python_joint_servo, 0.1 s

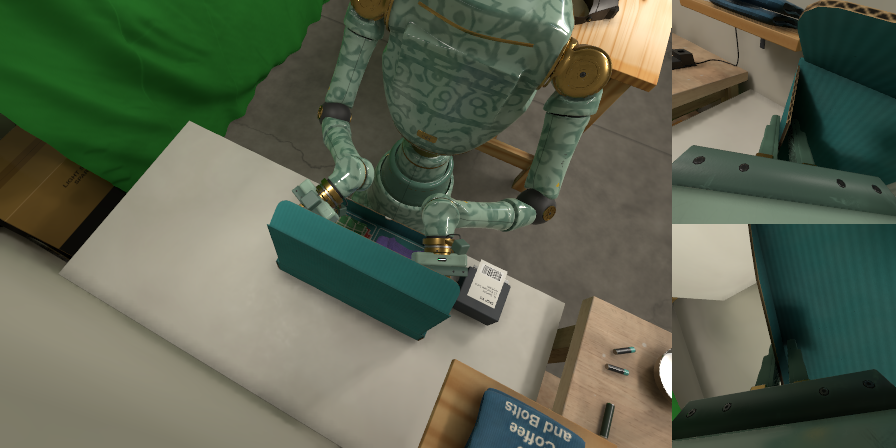R joints 34 6 -33 100 -12 -94 83, 614 -182 1045, 86 -42 -29, 44 90 1, 11. L joints 41 19 -46 103 3 -104 99, 608 202 1038, 86 42 -30, 44 -90 2, 13. Torso joints 368. Base. Camera 856 67 1864, -35 -17 -92, -47 88 2
right.servo_j([0.598, 0.097, -0.585, 1.744, -0.201, -1.647, 1.445])
right.gripper.move(0.011)
left.servo_j([0.712, 0.328, -0.804, 1.790, 0.056, -1.816, 1.733])
left.gripper.move(0.013)
torso.move(0.368)
base.move(0.000, 0.000, 0.000)

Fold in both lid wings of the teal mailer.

right.servo_j([0.588, 0.191, -0.604, 1.814, -0.107, -1.583, 1.390])
left.servo_j([0.712, 0.419, -0.829, 1.850, 0.093, -1.709, 1.682])
